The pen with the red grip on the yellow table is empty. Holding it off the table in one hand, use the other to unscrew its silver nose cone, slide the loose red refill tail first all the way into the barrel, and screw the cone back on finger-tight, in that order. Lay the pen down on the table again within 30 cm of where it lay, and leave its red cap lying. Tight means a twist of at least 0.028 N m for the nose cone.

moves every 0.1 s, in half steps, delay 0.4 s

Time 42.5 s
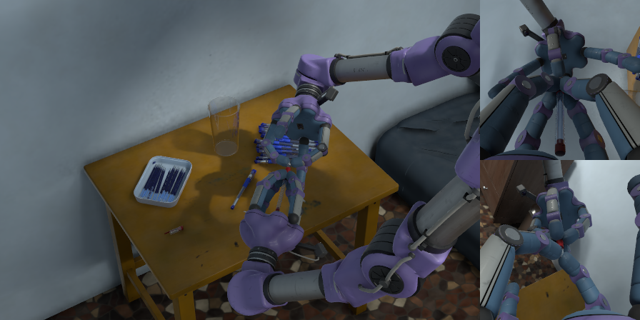C543 R519798567474522406404497526002t500489662i615500677m501510663r384500677 L516800558528476593566575500003t500511678i510501679m500488677r488500678

R499500498525478591500 Li459500464r539502468
R500500500527480590500
R500500500528480592500
R500500500528478592500
R500500500528478592500
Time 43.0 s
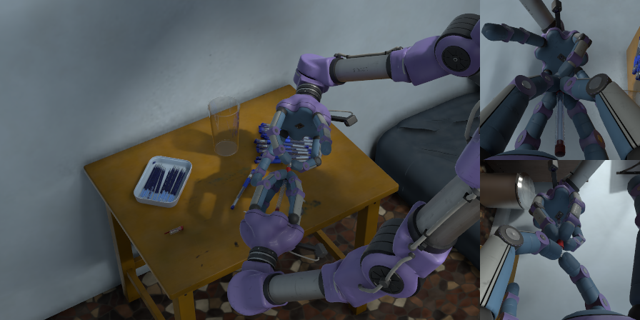C543 R519798567474522406439421499002t500489662i615500677m501510663r384500677 L516801558528476593566575500003t500511678i510500678m500488677r488500678

R500500500525478591500
R500502500525478591500
R499500498528480592500
R501500497528480592500
R500502500526478593500
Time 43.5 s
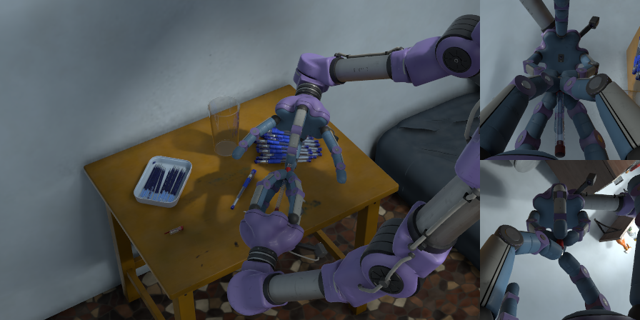C543 R519798567474522406513404474002t500489662i615500677m501510663r384500677 L516800558528476593566575500003t500511678i510500678m500488677r488500678

R498502501525478591500
R500500500524480585500
R502500499523484574500
R499500498513490545500
hold
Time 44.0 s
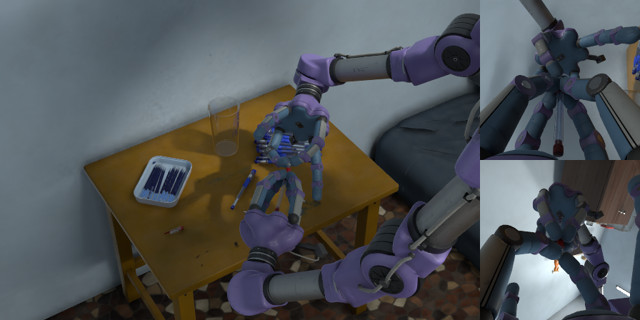C543 R518798567474522406584457467002t500489662i615500677m501510663r384500677 L516801558528476593566575500003t500511678i510500678m500488677r488500678

R499500498501500502500
hold
hold
Rt500503498m500494496
Rt500501499m500498499
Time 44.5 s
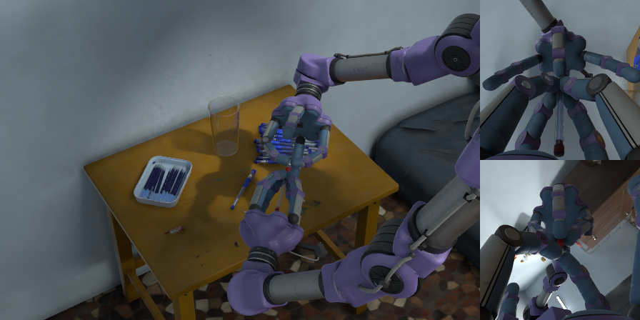C543 R519798567474522406596501473002t500489662i615500677m501510663r384500677 L516801558528476593566575500003t500511678i510500678m500488677r488500678

Rt500499500m500501500
Rt500497500m500504500
Rt500495500m500506500
hold
Ri509500496r491500496
Ri517500491r483500491
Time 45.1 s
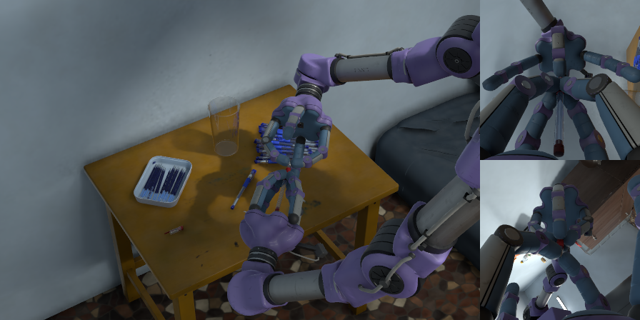C543 R519798567473522406596501473003t500488663i615500677m501511663r384500677 L516801558528476593566575500003t500511678i510500678m500488677r488500678

R501500502499502494500i517500490r482500489
R501500502489508463500i515500490r485500490
R500500500478516427500i513500490m499500500r487500490
R497500499473522410500i512500491r489500491
R500500500474522407500i508500493
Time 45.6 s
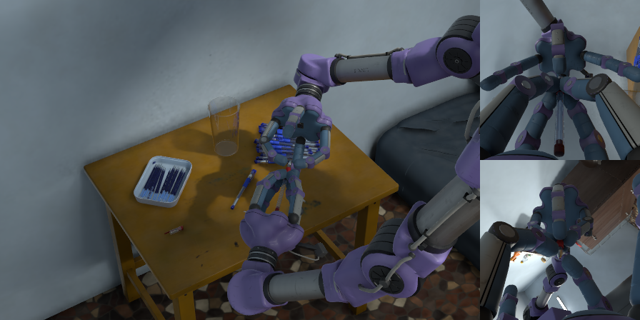C543 R519798567473522406596501473013t500484662i627500672m501516663r373500672 L516800558528476593566575500003t500511678i510500678m500488677r488500678

R500500500473522410500r495500496
R500500500473522410500i502500498
R502500499472520408500
R500500500472520408500
R498500501474522407500
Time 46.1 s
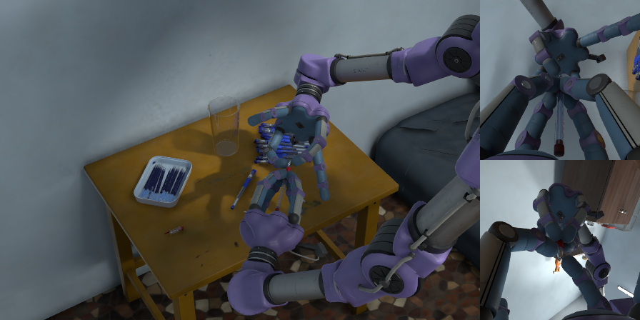C543 R519798567473522406567434466013t500484662i644500659m500516663r356500659 L516800558528476593566575500003t500511678i510500678m500488677r488500678

R500500500475522409500
R502500499473520410500
R500500500472520408500
R500498500472522408500
R500500500473522410500
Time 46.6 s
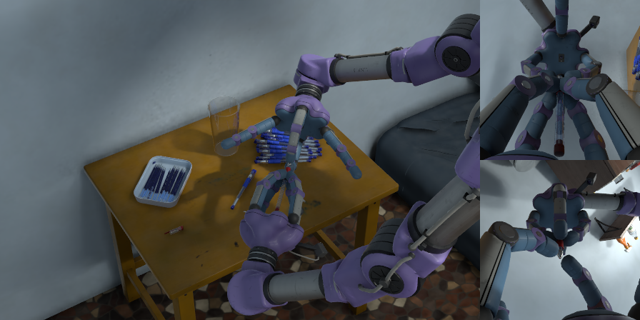C543 R518798567473522406495402479013t500484662i646500658m500516663r354500657 L516801558528476593566575500003t500511678i510500678m500488677r488500678

R502502499473522410500
R498498501472520408500
R502500499472520408500
R500498500475522409500
R502500499475522409500
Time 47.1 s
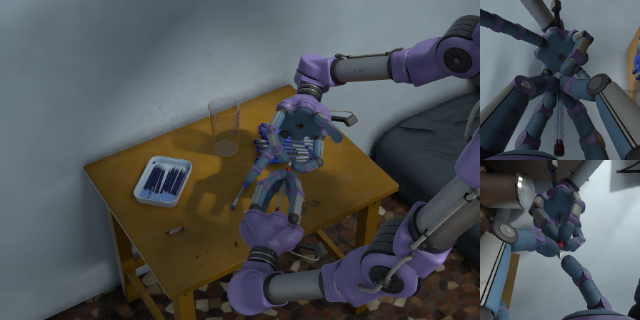C543 R519798567473522406421439508013t500484662i646500658m500516663r354500657 L516800558528476593566575500003t500511678i510500678m500488677r488500678

R500500500472522408500 Li459501466m499538470
R498502501472522408500
R500500500473522410500
R500498500473522410500
R500500500472522408500
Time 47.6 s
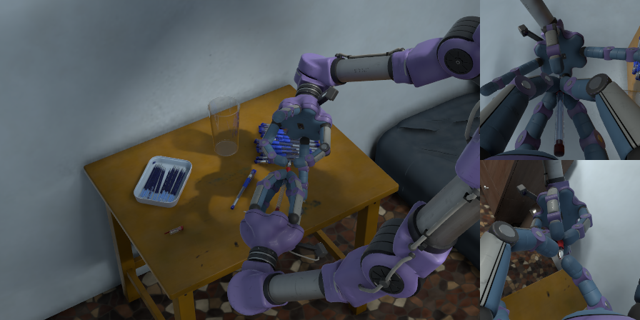C543 R519798567473523406411532533013t500484662i646500658m500516663r354500657 L516800558528476593566575500003t500511678i510500678m500488677r488500678

R500500500472520408500
R500500500473520410500
R500500500475522409500
R500500500474522407500
R502500499472522408500
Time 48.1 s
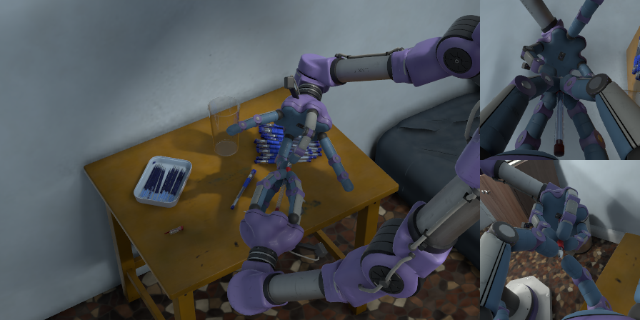C543 R519798567473522406467589530013t500484662i646500658m500516663r354500657 L516800558528476593566575500003t500511678i510500678m499488677r488500678

R500500500473522410500
R500500500476520415500
R500500500480516431500
R500500500486512453500
R500500500495506478500
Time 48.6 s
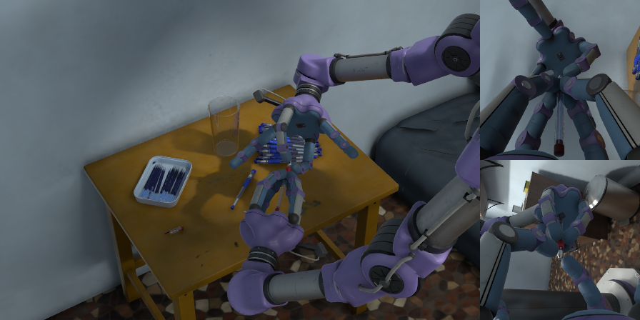C543 R519798567474522406551586506013t500484662i646500658m500516663r354500657 L516801558528476593566575500003t500511678i510500678m499488677r488500678

R500500500499502494500
hold
R500500500
hold
hold
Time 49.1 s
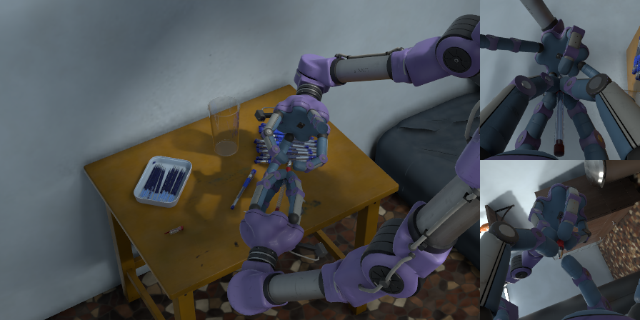C543 R519798567473522406588546486013t500484662i646500658m500516663r354500657 L516801558528476593566575500003t500511678i510500678m499488677r488500678

Rt500502500m500498500
Rt500505500m500495500
hold
Rt500505500m500495500
Rt500505500m500495500
Rt500500499m500498498
Rt500501497i497500503m500495495r502500502
Rt500503496i492500506m500492493r507500506
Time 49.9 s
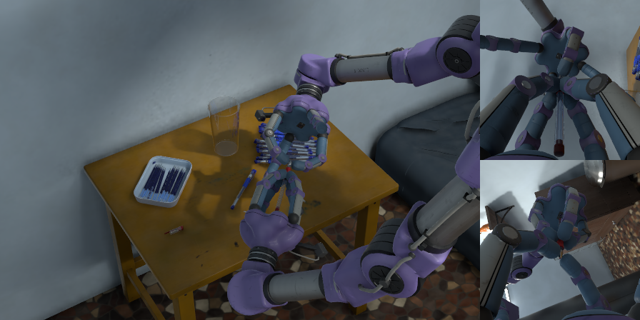C543 R519798567473522406588546486006t500488663i646500658m500513663r354500657 L516801558528476593566575500003t500511678i510500678m499488677r488500678

Rm500494495r510500508
R500500500504496516500t500504497i492500506r509500507 Lt499473480i460502466m500537470
R502500499511490537500i492500506r508500506 Lt499478485i466502474m501530478r532501476
R500500500518486561500i492500505r508500506 Lt499480487i470502478m500527481r529501479
R500500500523482579500i492500505r508500505 Lt499480487
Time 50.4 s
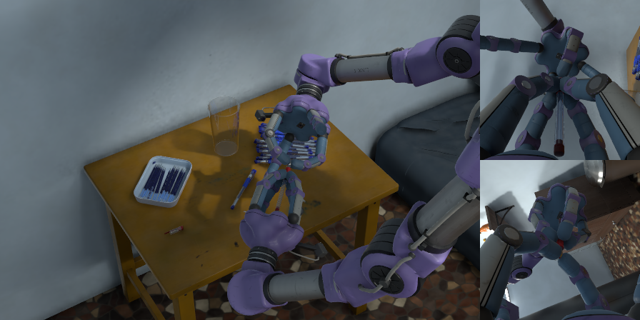C543 R519798567473522406588546486002t500489662i639500663m500510662r360500663 L516800558528476593566575500003t500511678i510500678m499488677r488500678

R500500500526478588500i492500505r508500505 Lt499480487
R500500500528478592500i492500505r506500504
R500500500526478593500i492500504r507500504
R500500500526478593500i491500504r504500502
R500500500526478593500
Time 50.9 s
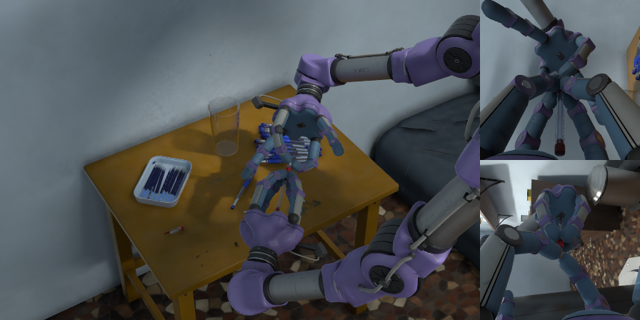C543 R519798567474522406548588507002t500489662i628500670m500510662r372500671 L516801558528476593566575500004t500511678i511501679m500488678r487500678

R500500500527478590500i495500503m500494496r502500501
R500500500527478590500
R499500498526478593500r503500501
R502500499526478593500
R500500500527480590500
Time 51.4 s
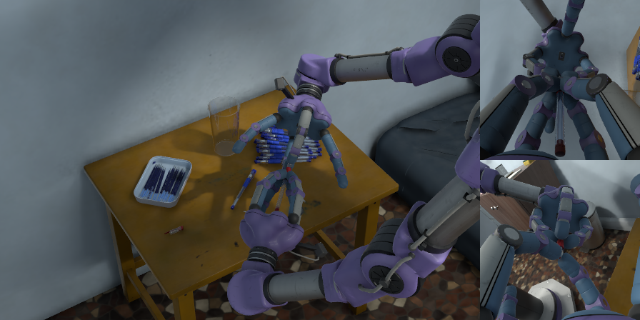C543 R519798567474522406470591529002t500489662i617500676m500510662r378500675 L516800558528476593566575500004t500511678i511501679m500488678r487500678

R500500500527480590500t500504497r503500501
R500500500526478593500
R500500500526478593500
R500500500528478592500
R500502500527478590500 Lt499479486i469500477r529502479
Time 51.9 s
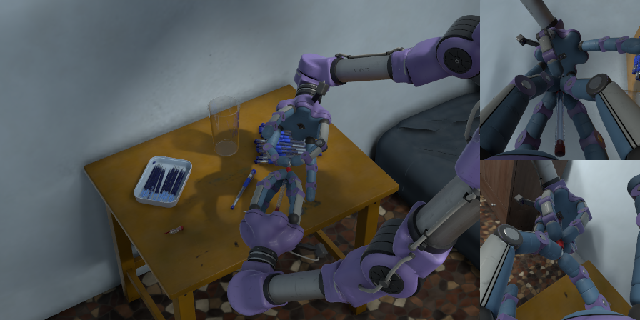C543 R519798567473522406407519531002t500489662i615500677m500511662r382500676 L516801558528476593566575500004t500511678i511501679m500488678r487500678

R499500498527478590500
R499500498528478592500
R502500499528478592500 Lt499480486
R500500500525480591500 Lt499480486
R500500500525480591500 Lt499480487i469501478m500527482
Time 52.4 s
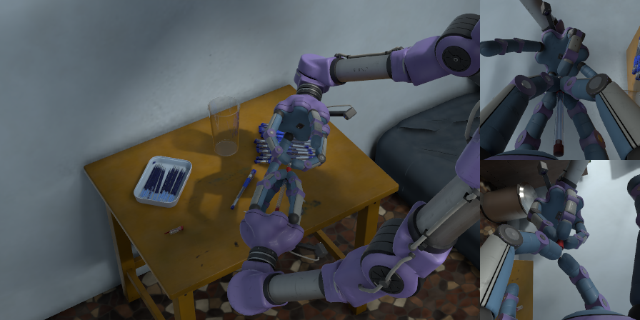C543 R519798567474522406418443510002t500489662i615500677m499511662r384500677 L516801558528476593566575500004t500511678i511500678m500488678r487500678

R500500500528478592500 Lt499479487
R500502500528478592500 Lt499479487
R500500500528478592500 Lt499479486
R500500500528480592500m502494496
R499500498526480593500
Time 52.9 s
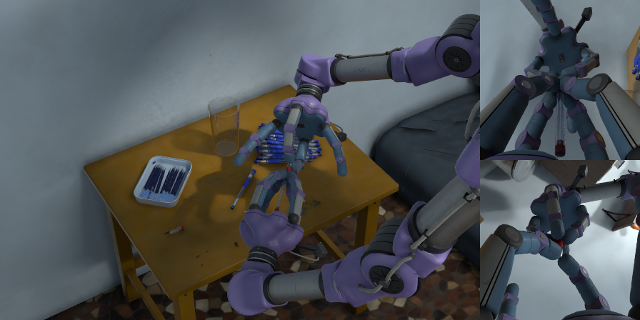C543 R519798567473522406491402480002t500489662i615500677m499511662r384500677 L516800558528476593566575500004t500511678i511500679m500488678r487500678

R500500500525478591500
R500500500527478590500
R500502500527480590500
R499502498524480585500
R499500498516488553500
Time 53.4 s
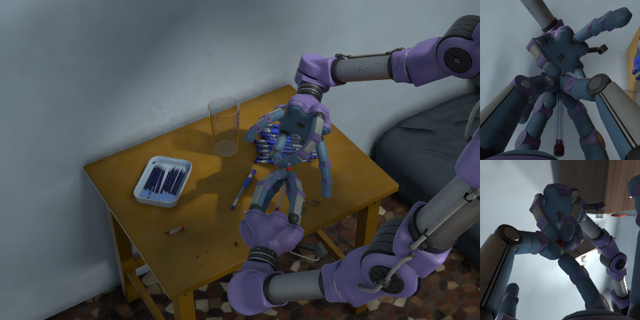C543 R519798567474522406576445466002t500489662i615500677m500510662r384500677 L516801558528476593566575500004t500511678i511500679m500488678r487500678

R500500500506496519500m500495497
hold
Lt499478485i467500475m500529479r531502477
Rt500503498m500496497 Lt499478485
Rt500501499m500499499 Lt499478485
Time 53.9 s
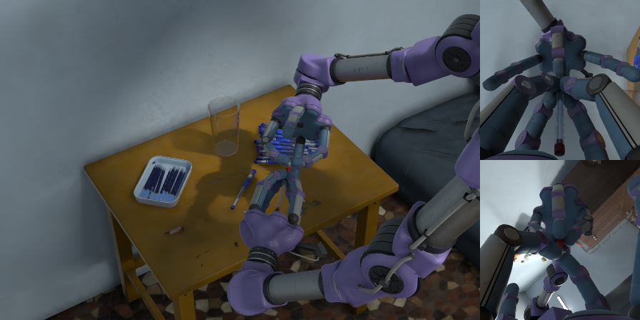C543 R519798567473522406596502473002t500489662i615500677m501511662r384500677 L516801558528476593566575500004t500511678i511500679m500488678r487500678

Rt500499500m500501500 Lt499478485
Rt500496500m500503500
Rt500495500m500505500
Rm500504500
Ri512500494r489500494
Rt500499501i517500491m500502501r481500489 Lt499479486i469501477m500527481r529502479
R500500500499502494500i517500490r480500488
